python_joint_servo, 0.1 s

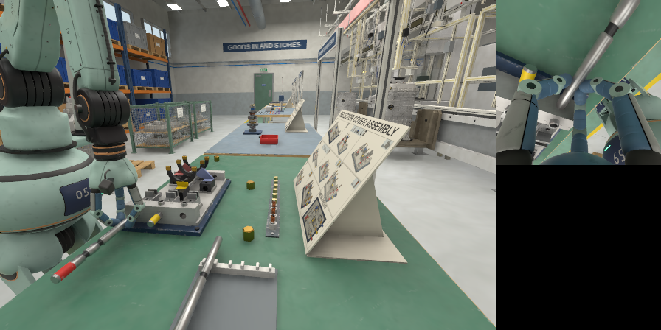R joints 22 30 136 2 8 155, 291 -136 847, -1 -3 -100, -100 -1 1, 8, tips 0 -18 146, 5 7 141, -5 7 141. Torso joints 305. Base. Camera 646 -556 1120, -14 95 -29, 99 14 -2
arm.servo_j([0.391, 0.530, 2.380, 0.037, 0.142, 2.709])
arm.gripper.move(0.008)
arm.move_thumb(0.000, -0.018, 0.146)
arm.move_index(0.005, 0.007, 0.141)
arm.move_middle(-0.005, 0.007, 0.141)
torso.move(0.305)
base.move(0.000, 0.000, 0.000)

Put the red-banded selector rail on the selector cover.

arm.servo_j([0.388, 0.524, 2.384, 0.052, 0.144, 2.698])
arm.gripper.move(0.004)
arm.move_thumb(0.000, 0.006, 0.133)
arm.move_index(-0.010, -0.006, 0.129)
arm.move_middle(0.010, -0.006, 0.129)
